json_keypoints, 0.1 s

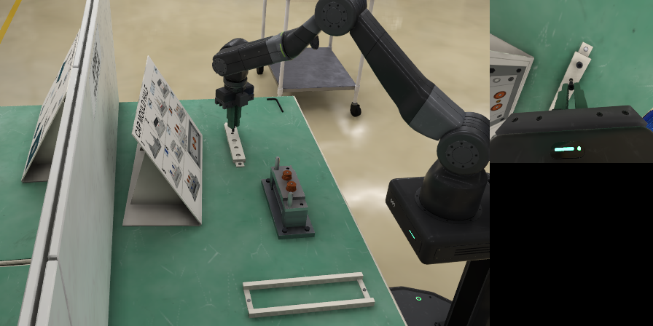R 548 -438 52, 0 0 -100, -87 -49 0, 11. Base. Camera 797 1026 917, -16 -81 -56, -99 17 4
{"arm": {"points": [547.9, -437.8, 171.8, 561.4, -430.4, 51.9, 534.8, -445.3, 51.8]}, "base": [0.0, 0.0, 0.000]}

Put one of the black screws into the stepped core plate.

{"arm": {"points": [537.1, -406.1, 200.9, 545.9, -401.2, 80.9, 528.4, -410.7, 80.8]}, "base": [0.0, -0.1, 0.000]}
